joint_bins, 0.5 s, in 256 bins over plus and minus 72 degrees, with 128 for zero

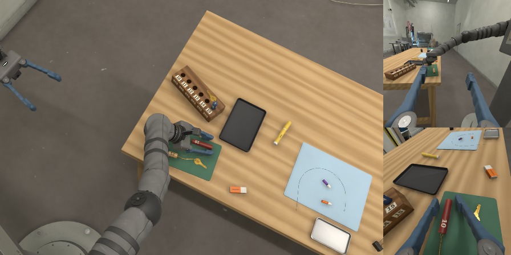R joints 78 -8 -124 39 -154 85 88, 762 -106 24, 59 -54 -60, -68 -73 0, 44. L joints -5 40 27 103 -88 108 -109, 413 335 226, 25 -96 -7, -96 -24 -11, 106. Camera 270 -279 1286, 36 19 -91, 72 -68 14

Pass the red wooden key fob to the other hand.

128 128 128 128 128 128 128 0 128 128 128 128 128 128 128 90
